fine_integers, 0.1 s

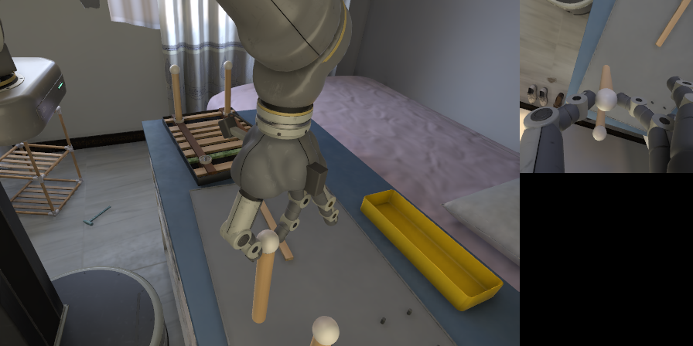R 518 -384 1037, 0 0 -100, 89 46 0, 27, tips 0 -27 176, 30 95 176, 0 24 178, -30 107 171. Base. Camera 406 -676 1366, 25 78 -57, 96 -25 7
51823,-38405,103692,-16344,-26791,1,2740,0,-2718,17569,3034,9480,17609,0,2352,17805,-3034,10671,17108,0,0,0

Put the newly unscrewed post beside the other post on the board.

50536,-43054,103176,-18632,-25285,126,1251,0,-1661,17212,3034,9566,17594,0,576,17177,-3034,10636,17130,12,1,0
